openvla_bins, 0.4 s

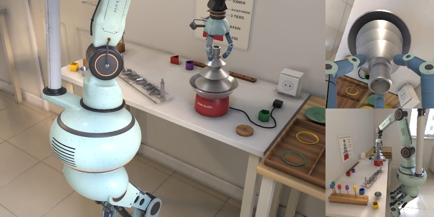R 206 -211 1467, 2 85 53, 60 -43 67, 54, tips 0 -35 146, 30 18 146, -30 17 146. Base. Camera 828, 0 -86 -52

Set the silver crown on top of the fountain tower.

128 120 123 128 128 128 104 128 128 128 128 128 128 128 128 128 128 128 128
